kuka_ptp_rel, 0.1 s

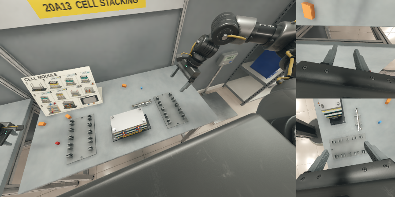R joints 105 65 -101 120 -68 15 57, 452 -323 1174, 7 38 -92, 100 1 8, 100. L joints 80 48 -119 49 -55 -3 -6, 562 654 955, 9 33 -94, -97 26 0, 46. Torso joints 913. Base. Camera 117 -25 1599, 55 -21 -81, -35 -94 0

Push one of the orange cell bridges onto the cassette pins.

R: PTP_REL {A1 -0.14, A2 0.02, A3 -0.09, A4 -0.33, A5 0.06, A6 0.05, A7 -0.36}
L: PTP_REL {A1 -0.09, A2 -0.47, A3 -0.03, A4 -0.64, A5 -0.10, A6 0.25, A7 -0.07}
SET_base({forward 10.9, left -0.2, turn_left -2.05})
